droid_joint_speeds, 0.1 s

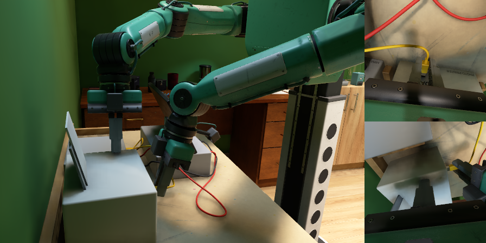R joints 89 -9 -111 36 -66 64 -28, 766 111 129, 10 24 -97, -93 38 0, 0. L joints 87 33 -113 86 -105 52 -133, 693 176 40, 29 -8 -95, 26 97 -1, 14. Torso joints 683. Camera 988 694 372, -53 -80 -28, -84 55 4

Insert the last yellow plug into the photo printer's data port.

[0.00, 0.00, 0.00, 0.00, 0.00, 0.00, 0.00, 1.00, 0.00, -0.05, -0.02, -0.03, -0.04, 0.03, 0.04, 1.00, 0.000]
